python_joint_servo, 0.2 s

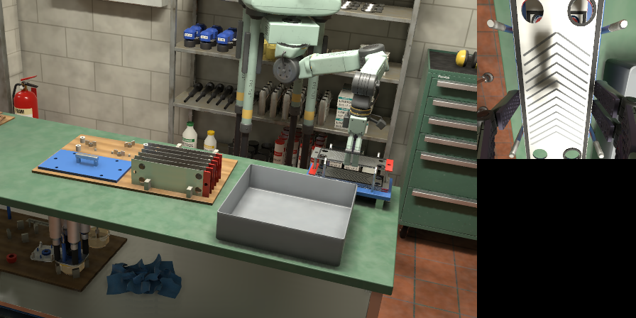R joints -51 109 95 81 71 89 -95, 799 101 134, 0 1 -100, 91 -40 0, 89. Torso joints 603. Base. Camera 2413 -536 870, -90 14 -42, 13 99 7
arm.servo_j([-0.893, 1.902, 1.650, 1.415, 1.237, 1.551, -1.660])
arm.gripper.move(0.089)
torso.move(0.603)
base.move(0.000, 0.000, 0.000)

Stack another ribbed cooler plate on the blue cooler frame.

arm.servo_j([-0.892, 1.870, 1.657, 1.421, 1.261, 1.542, -1.674])
arm.gripper.move(0.080)
